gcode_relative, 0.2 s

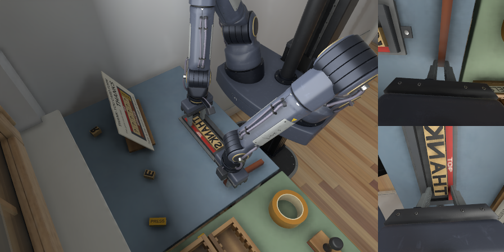R 347 -124 35, 0 0 -100, 99 -14 0, 48. L 443 130 27, 0 0 -100, 19 98 0, 16. Base. Camera 791 314 849, -40 -43 -81, -74 67 1

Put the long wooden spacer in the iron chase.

T1 G91 G1 X0.3 Y0.7 Z10.4
T2 G91 G1 X-0.4 Y0.0 Z13.2 A0.0 B0.0 C0.0 S0.0
